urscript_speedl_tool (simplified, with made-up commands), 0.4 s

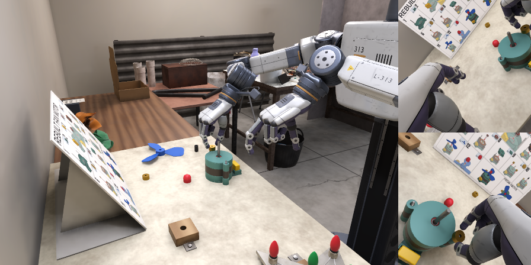R 34 371 813, -3 100 -1, -90 -3 -44, 12, tips 12 28 124, 17 65 126, 7 44 70, -10 40 62, -21 40 56. L 176 300 629, 0 100 0, 100 0 7, 96, tips 15 11 123, 24 -104 125, 6 -104 125, -10 -40 66, -21 -39 60. Base. Camera 462, -1 38 92, 100 2 0

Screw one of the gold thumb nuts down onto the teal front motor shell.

right: speedl(in_tool([0.000, 0.001, -0.006, 0.00, 0.01, -0.98]), a=5)
right: rq_move(216)
right: set_thumb([0.003, 0.001, 0.000])
right: set_index([-0.003, 0.003, 0.000])
right: set_middle([0.000, -0.001, 0.006])
right: set_ring([0.000, 0.000, 0.007])
right: set_little([-0.001, 0.000, 0.005])
left: speedl(in_tool([0.000, 0.000, 0.000, 0.00, 0.00, 0.00]), a=5)
left: rq_move(0)
left: set_thumb([0.000, 0.000, 0.000])
left: set_index([0.000, 0.000, 0.000])
left: set_middle([0.000, 0.000, 0.000])
left: set_ring([0.000, 0.000, 0.000])
left: set_little([0.000, 0.000, 0.000])
set_base([0.000, 0.000, 0.000])
